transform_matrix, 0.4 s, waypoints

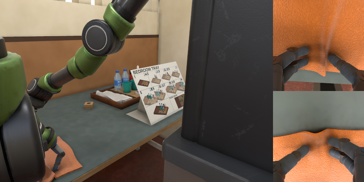R 585 52 19, 0 0 -100, -10 -99 0, 34, tips 0 -26 145, 12 25 146, -12 26 146. L 405 70 18, 1 0 -100, -10 -99 0, 35, tips 0 27 145, 12 -25 146, -12 -25 146. Base. Camera -127 234 448, 62 -72 -31, -76 -66 0
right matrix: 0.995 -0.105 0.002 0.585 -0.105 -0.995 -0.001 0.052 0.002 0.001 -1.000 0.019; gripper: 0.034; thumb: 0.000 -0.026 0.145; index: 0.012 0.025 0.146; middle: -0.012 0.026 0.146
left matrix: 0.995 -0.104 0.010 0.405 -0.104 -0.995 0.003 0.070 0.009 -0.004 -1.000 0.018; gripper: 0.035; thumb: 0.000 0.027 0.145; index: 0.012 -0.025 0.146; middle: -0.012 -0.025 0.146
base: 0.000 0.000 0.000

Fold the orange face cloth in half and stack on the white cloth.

right matrix: 0.995 -0.104 0.002 0.585 -0.104 -0.995 0.001 0.052 0.002 -0.002 -1.000 0.016; gripper: 0.000; thumb: 0.000 -0.006 0.139; index: 0.012 0.009 0.142; middle: -0.012 0.009 0.142
left matrix: 0.995 -0.104 0.006 0.404 -0.104 -0.995 0.000 0.071 0.005 -0.001 -1.000 0.016; gripper: 0.000; thumb: 0.000 0.004 0.138; index: 0.012 -0.008 0.141; middle: -0.012 -0.008 0.141
